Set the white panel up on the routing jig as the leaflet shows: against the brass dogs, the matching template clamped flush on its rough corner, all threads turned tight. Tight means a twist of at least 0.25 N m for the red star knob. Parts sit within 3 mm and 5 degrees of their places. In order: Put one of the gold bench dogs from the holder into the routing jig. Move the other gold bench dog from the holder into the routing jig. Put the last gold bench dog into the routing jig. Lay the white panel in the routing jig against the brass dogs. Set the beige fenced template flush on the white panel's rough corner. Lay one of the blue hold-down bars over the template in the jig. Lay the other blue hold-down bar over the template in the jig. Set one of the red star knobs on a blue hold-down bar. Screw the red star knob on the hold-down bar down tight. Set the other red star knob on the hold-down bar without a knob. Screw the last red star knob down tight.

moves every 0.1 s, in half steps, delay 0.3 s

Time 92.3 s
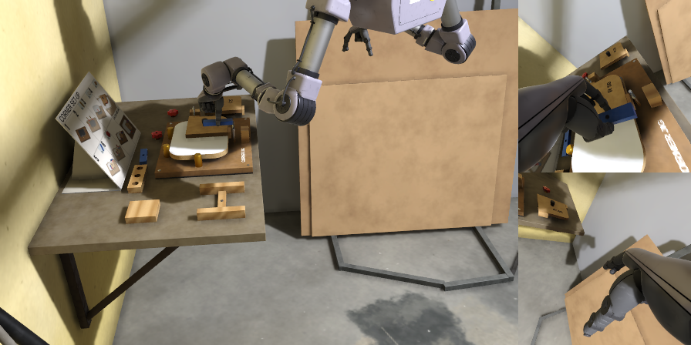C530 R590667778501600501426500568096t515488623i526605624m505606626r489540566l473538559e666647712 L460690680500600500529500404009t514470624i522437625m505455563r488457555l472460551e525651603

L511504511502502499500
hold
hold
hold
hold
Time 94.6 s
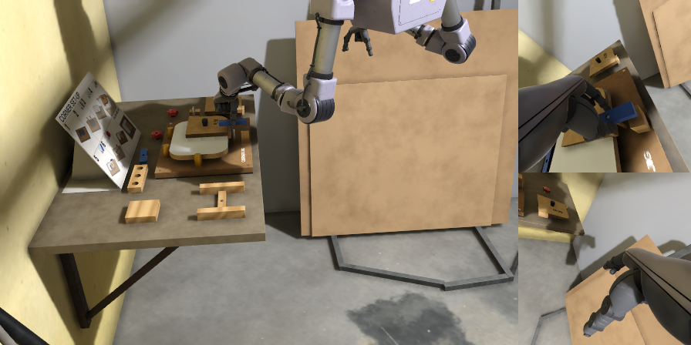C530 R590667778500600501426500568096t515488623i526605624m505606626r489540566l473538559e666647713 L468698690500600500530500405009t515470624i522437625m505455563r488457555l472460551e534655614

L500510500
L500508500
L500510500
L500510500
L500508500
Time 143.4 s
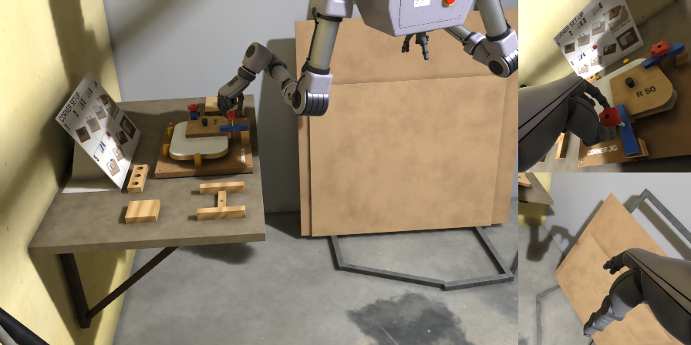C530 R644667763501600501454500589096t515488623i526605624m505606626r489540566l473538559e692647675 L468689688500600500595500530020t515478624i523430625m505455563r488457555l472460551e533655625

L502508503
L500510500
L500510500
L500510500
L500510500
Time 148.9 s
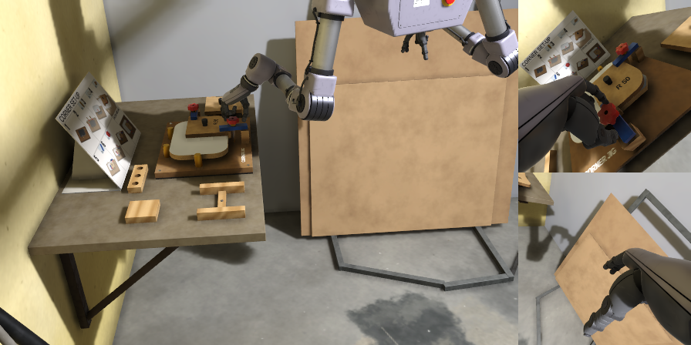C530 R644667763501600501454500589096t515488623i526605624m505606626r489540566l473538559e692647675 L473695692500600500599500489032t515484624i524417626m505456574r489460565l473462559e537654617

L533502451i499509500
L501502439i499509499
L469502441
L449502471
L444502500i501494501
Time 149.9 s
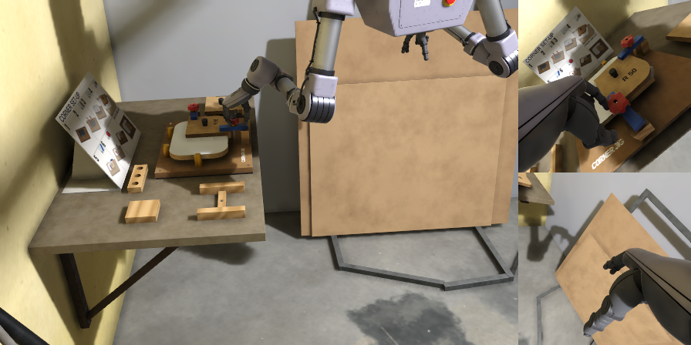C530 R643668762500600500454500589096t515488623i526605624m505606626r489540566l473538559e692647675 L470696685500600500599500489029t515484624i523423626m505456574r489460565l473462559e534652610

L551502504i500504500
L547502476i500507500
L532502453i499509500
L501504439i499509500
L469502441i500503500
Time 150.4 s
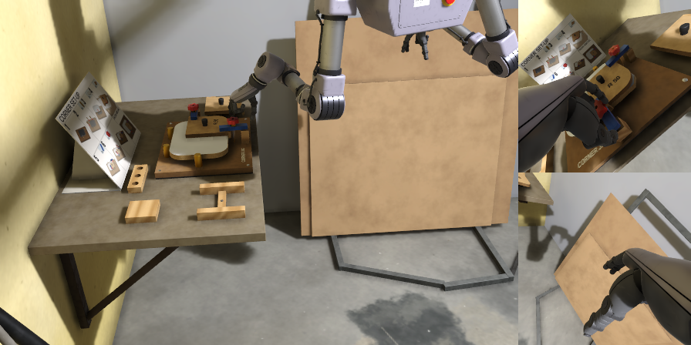C530 R644667763501600501454500589096t515488623i526605624m505606626r489540566l473538559e692647675 L480696692500600501599500488033t515484624i524417626m505456574r489460565l473462559e545655617

L449502471
L443500501i501494501
L446500535i501491501
L455500556i501487502
L476498551i501489501
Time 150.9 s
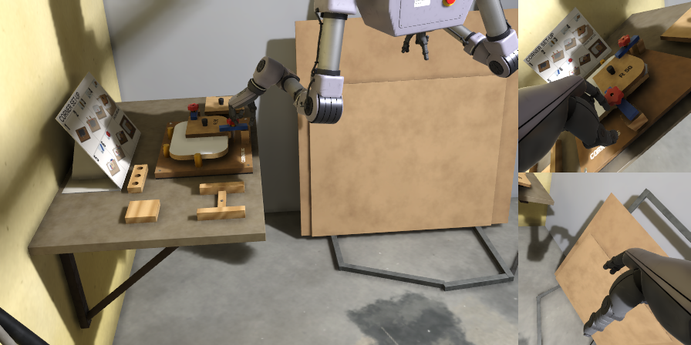C530 R644668762501600500454500589096t515488623i526605624m505606626r489540566l473538559e693647675 L474696681500600500599500488024t515484624i522434624m505456574r489460565l473462559e537652606

L494500522i501497500
Li500501499
Li500503500r500500501
hold
hold
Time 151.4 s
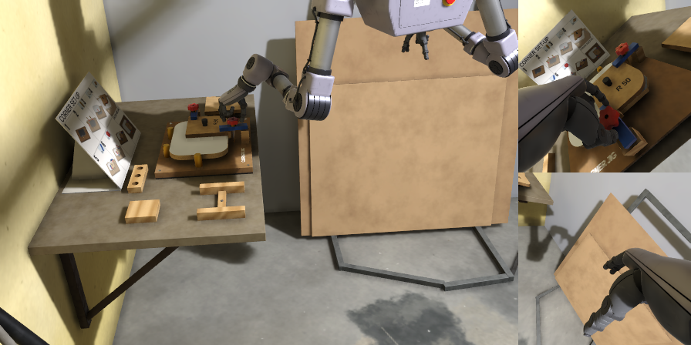C530 R644668763501600500454500589096t515488623i526605624m505606626r489540566l473538559e692647675 L468696689500600500599500488030t515484624i523421626m505456574r489460565l473462559e532653614

L499500498500502500500
L500500500500498500500
L500502500500466500500
L503502500500430500500t500499501i500502500
L504502502498410501500t500495501i500506500
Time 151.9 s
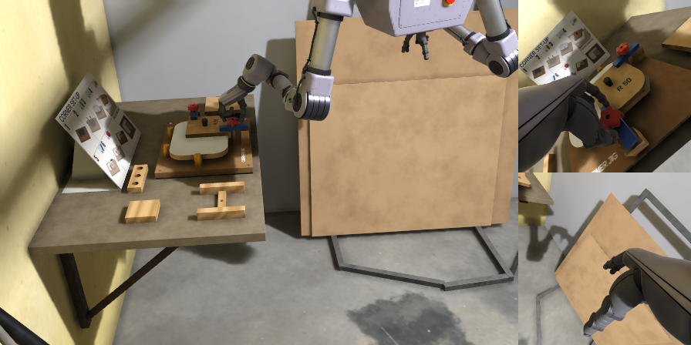C530 R643667763501600500454500589096t515488623i526605624m505606626r489540566l473538559e692647675 L468696689500600500599500488029t515484624i523423626m505456574r489460566l473462559e532653614

L503502500498412501500t500492500
L501502502498446501500t500495500i500506500
L500502500498486501500t500498500i500506500
L499500498498512501500t501489498i499511497m500500499r500500499l500500499
L499500498499528498500t502476494i498521493m500500497r500500497l500500497
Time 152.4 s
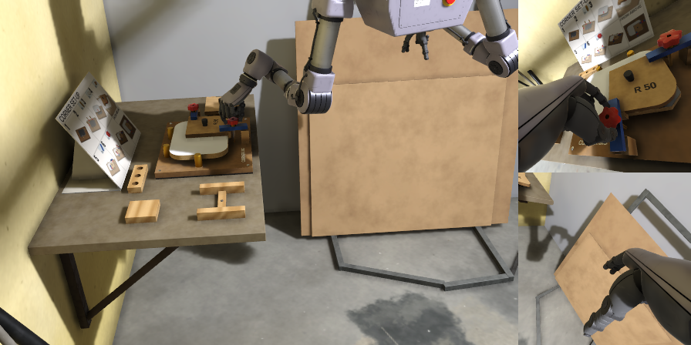C530 R644667763501600501454500589096t515488623i526605624m505606626r489540566l473538559e692647675 L468697689500600500587500549022t515479625i523429626m505456574r489460566l473462559e535655632

L499500498499546498500t503468489i498528488
L499500498500558500500m500500497r500500497l500500498
L499500498501566502500t505468489i498530488m500500497r500500497l500500498
L496500498500568500500m500500497r500500497l500500498
L496500498500568500500t506469490m500500497r500500497l500500498
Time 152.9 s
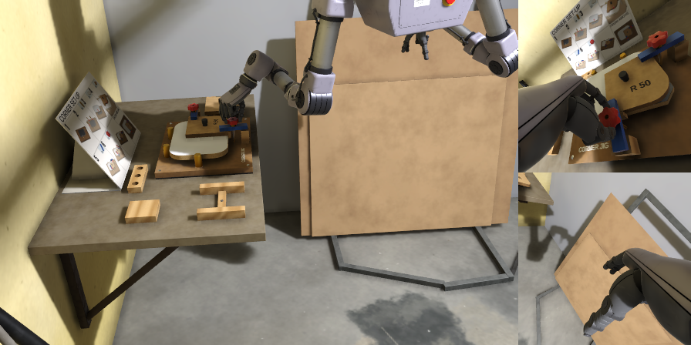C530 R644667763501600500454500589096t515488623i526605624m505606626r489540566l473538559e693647675 L468697689500600500598500522018t513477624i522431625m505456571r489460563l473462556e535655624

L496500498502568499500t506471491i498527490m500500497r500499497l500499498
L496500498502568499500t505473492i498525491m500500497l500499498
L496500498500568500500t505475493i498523492m500500497r500499498l500499498
L497500500500568500500t504476493i498522492m500499498r500499498l500499498
L497500500502568499500t503477494i498521493m500499498
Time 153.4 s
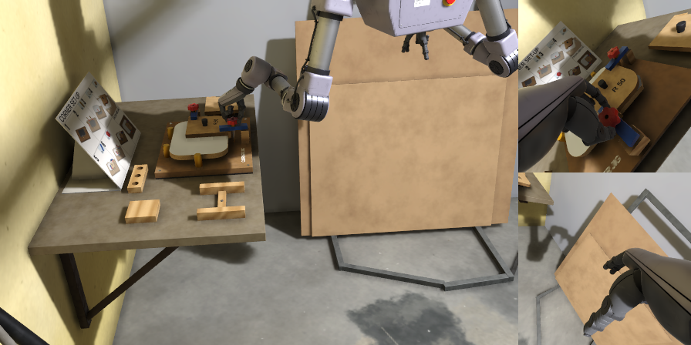C530 R644667763501600500454500589096t515488623i526605624m505606626r489540566l473538559e693647675 L468697689500600500592500462019t514477624i522432625m505456566r488459558l473461553e528650607

L497500500502566499500r500499499l500499499
L496500501502568499500i498522493
L496500501500568500500t503476493
L497500500500568500500t503474493i498523492
L498500501502568499500t503474492i498524491
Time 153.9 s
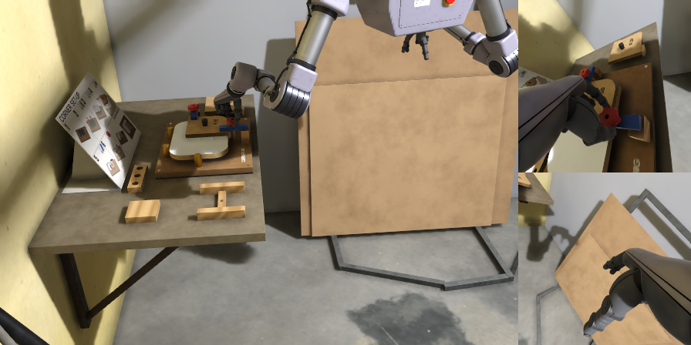C530 R644667763501600500454500589096t515488623i526605624m505606626r489540566l473538559e693647675 L467697690500600500554500416019t514478624i522432625m505455563r488457556l472460551e512639594

L497500502502568499500t503473492i498525491
L497500502500568500500
L498500501499568498500t503472491i498526490
L498500501499568498500t501471491
L500500503500570497500i498527490
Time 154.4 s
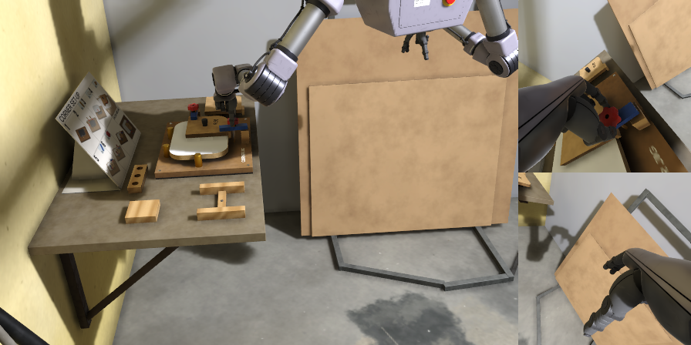C530 R644667763501600500454500589096t515488623i526605624m505606626r489540566l473538559e692647675 L467697690499600500496500400019t516478624i522431626m505455563r488457556l472460551e497628594

L501500502502570499500
L501500502500572500500
L503500500499570498500
L503500500499566498500t497472491
L503500500499554498500
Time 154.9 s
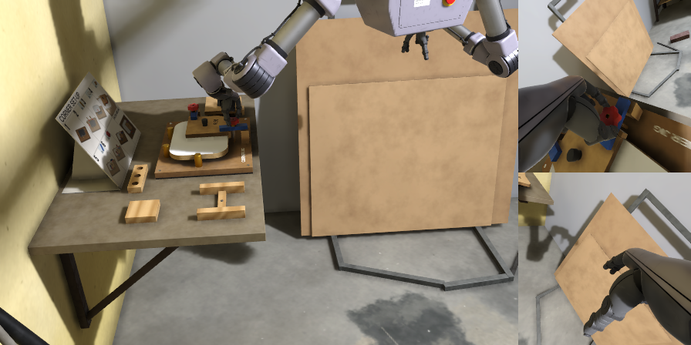C530 R643667763501600501454500589096t515488623i526605624m505606626r489540566l473538559e692647675 L467697691499600501440500420020t519478624i522431626m505455563r488457556l472460551e491628606

L502500499499538498500t494472491i498527490
L502500499497528500500
L500500500500492500500t492471491
hold
hold
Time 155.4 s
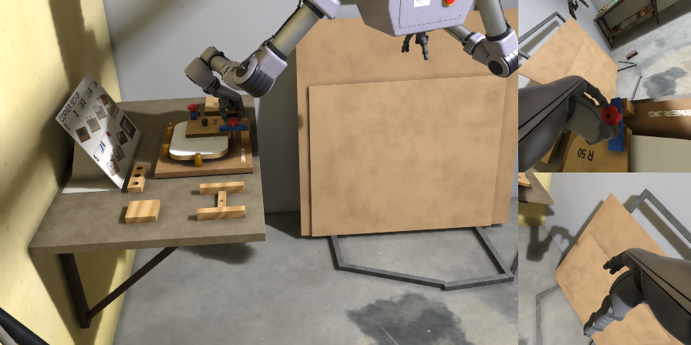C530 R643667763501600501454500589096t515488623i526605624m505606626r489540566l473538559e692647675 L468697691500600501413501450020t521478624i522431626m505455563r488457556l472460551e492633619

hold
L500500500
Lt496483496i499517495
L500498500t499497500i500503500
L500494500t500501500i500499500
L500490500
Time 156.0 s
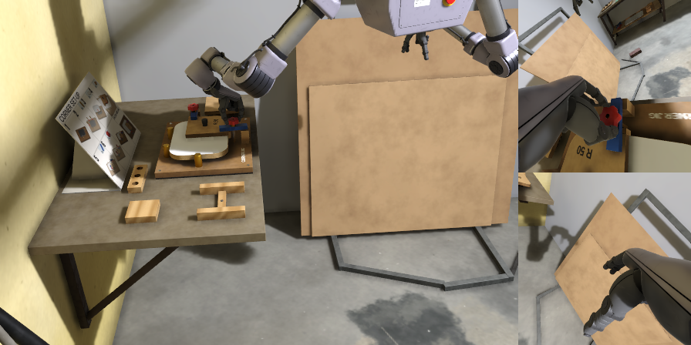C530 R644667763501600500454500589096t515488623i526605624m505606626r489540566l473538559e692647675 L468697691500600501418501442020t518478625i522431626m505455563r488457556l472460551e492632616

L500484500
L498472501t500500499i500499500
L501466502500498500500t500503500i500496500
L504476502500494500500t499507500i501493500m500501505r500502504l500502503
L511484504500484500500t498507500i501492500m500501506r500501505l501502505
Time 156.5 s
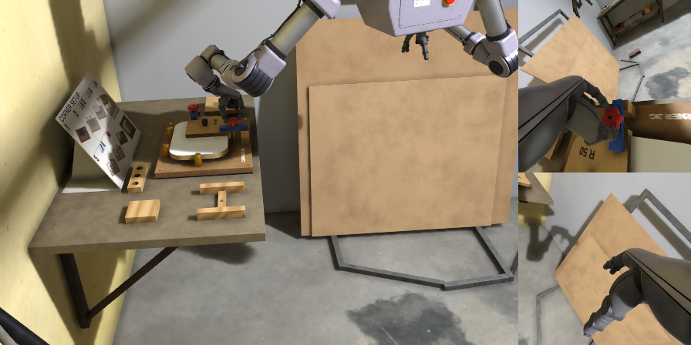C530 R644667763501600500454500589096t515488623i526605624m505606626r489540566l473538559e692647675 L468693691500600501418501443023t518480624i523429626m505455563r488457556l472460551e490630615

L522482508500470500500t497505500i500495500m500500506r500501505l501502506
L530474509500458500500t498502500m500500506r500501505l500501505
L537466512500448500500m500500505r500501505
L542462515500442500500l500500502
L545462518500440500500m500500502
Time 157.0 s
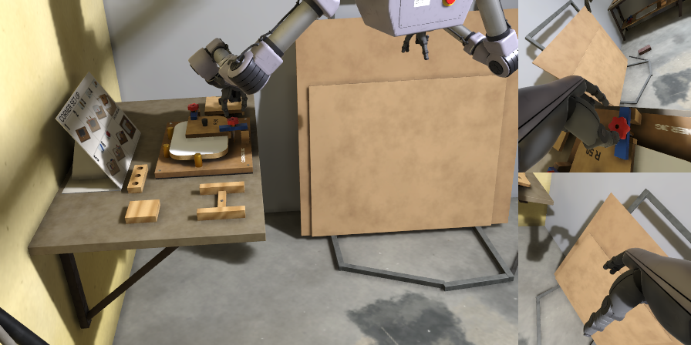C530 R644667763501600500454500589096t515488623i526605624m505606626r489540566l473538559e693647675 L473686693500600500434500425034t516488625i523420626m505456571r489460563l473462558e488625606

L545462518502440499500
L543462517502440499500
L545460516500440500500
L545462518500440500500
L541464517500444500500
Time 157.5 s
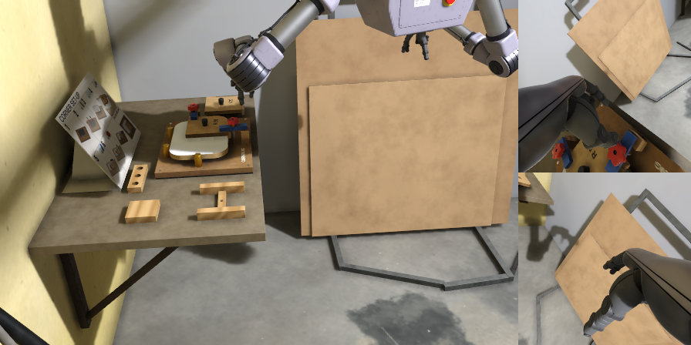C530 R643667763501600500454500589096t515488623i526605624m505606626r489540566l473538559e693647675 L483677697500600500477500403034t515488624i523420626m505456574r489460566l473462559e491621594

L534470514500450500500
L526476510500460500500
L518486507498474501500
L510494503498488501500
hold
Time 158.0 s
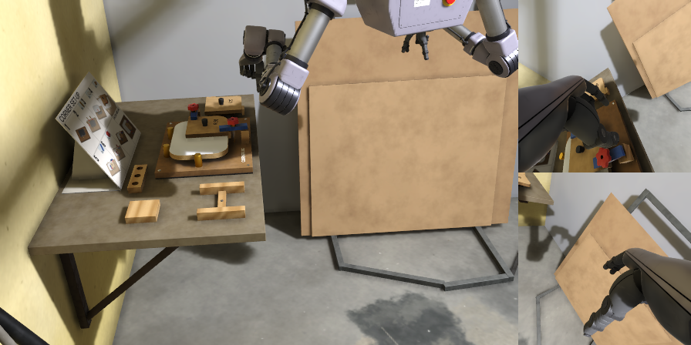C530 R644667763501600501454500589096t515488623i526605624m505606626r489540566l473538559e692647675 L493667701500600501526501403034t515487624i523420626m505456574r489460566l473462559e514642600

L500500500
hold
hold
hold
hold
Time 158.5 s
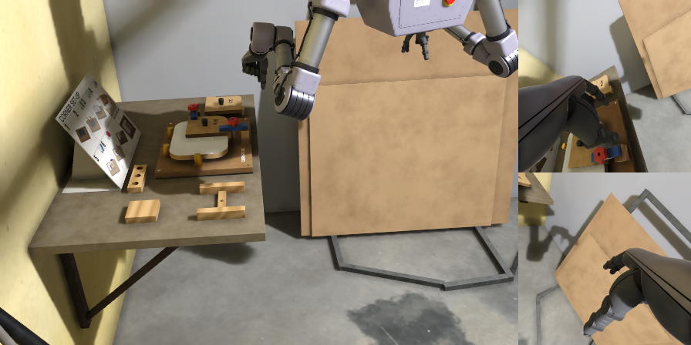C530 R644667763501600501454500589096t515488623i526605624m505606626r489540566l473538559e692647675 L494667701500600500529500404034t515487624i523420626m505456574r489460566l473462559e520646603

hold
hold
hold
hold
hold
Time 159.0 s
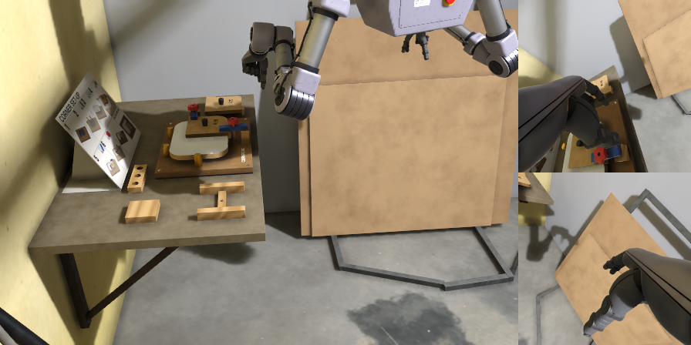C530 R644667763501600501454500589096t515488623i526605624m505606626r489540566l473538559e692647675 L494667701500600500529500404034t515487624i523420626m505456574r489460566l473462559e520646604

done
